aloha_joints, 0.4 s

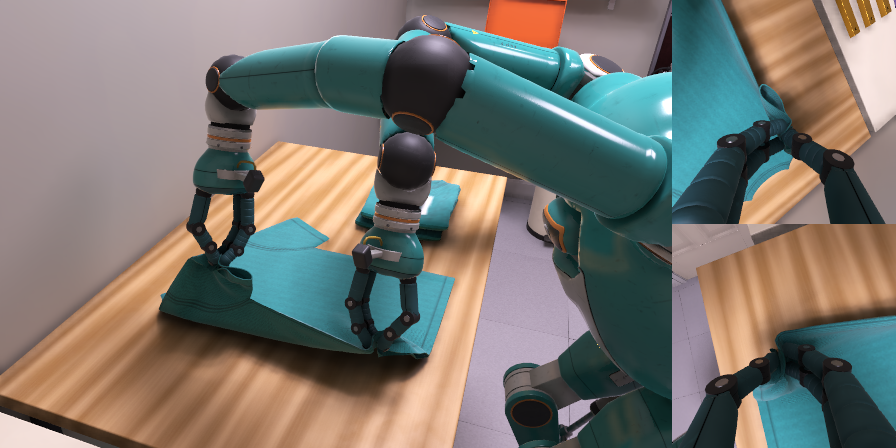R joints 138 19 -94 88 100 -51 123, 423 234 67, 8 37 -93, 91 -41 -9, 1, tips 0 -13 146, 12 6 147, -12 6 147. L joints 145 40 -122 61 -64 83 84, 655 175 134, 7 32 -95, 70 66 27, 0, tips 0 6 147, 12 -5 147, -12 -6 147. Torso joints 335. Base. Camera 403 811 572, 12 -86 -50, -99 -15 2
[2.529, 0.695, -2.132, 1.065, -1.122, 1.456, 1.469, 0.00, 0.000, 0.006, 0.147, 0.012, -0.005, 0.147, -0.012, -0.006, 0.147, 2.409, 0.326, -1.636, 1.529, 1.750, -0.898, 2.148, 0.01, 0.000, -0.013, 0.146, 0.012, 0.006, 0.147, -0.012, 0.006, 0.147, 0.335, 0.000, 0.000, 0.000]

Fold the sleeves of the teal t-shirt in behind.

[2.528, 0.554, -2.133, 1.021, -1.133, 1.499, 1.558, 0.00, 0.000, -0.025, 0.126, 0.012, 0.019, 0.134, -0.012, 0.019, 0.134, 2.403, 0.494, -1.695, 1.788, 1.541, -0.684, 2.338, 0.00, 0.000, 0.004, 0.139, 0.012, -0.007, 0.142, -0.012, -0.005, 0.142, 0.336, 0.000, 0.000, 0.000]
